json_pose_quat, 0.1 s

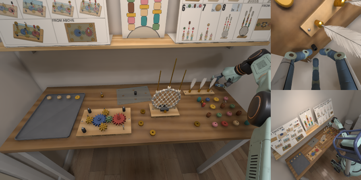R 676 -344 52, 48 17 -86, 81 29 51, 24, tips 0 -20 146, 18 10 146, -18 10 147. Base. Head -3 42. Camera 105 206 518, 74 -4 -67, -5 -100 0
{"arm": {"position": [0.676, -0.344, 0.052], "rotation": [0.153, 0.555, 0.789, 0.214], "gripper": 0.024, "thumb": [0.000, -0.020, 0.146], "index": [0.018, 0.010, 0.146], "middle": [-0.018, 0.010, 0.147]}, "base": [0.000, 0.000, 0.000], "head": [-0.051, 0.733]}

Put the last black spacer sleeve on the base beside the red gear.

{"arm": {"position": [0.680, -0.343, 0.045], "rotation": [0.151, 0.562, 0.792, 0.182], "middle": [-0.017, 0.010, 0.146]}}
